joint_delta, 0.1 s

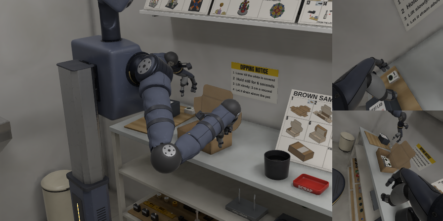R joints -41 42 40 134 90 -73 -49, 291 -320 163, 9 11 -99, 57 81 14, 12, tips 16 28 125, 15 66 125, 7 44 74, -10 40 66, -21 39 60. L joints 57 43 -63 93 38 -71 55, 629 237 150, -1 -1 -100, -99 -14 1, 69, tips 14 -5 124, 24 -89 125, 6 -89 125, -10 -40 66, -22 -40 59. Torso joints 840. Base. Camera -806 -1396 878, 58 73 -36, 77 -63 -4

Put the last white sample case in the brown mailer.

R500500500499500500500501t500500500i500500500m500500500l500500500 L498463494360494586453501t500500500i500500500m500500500r500500500l500500500 B500500500
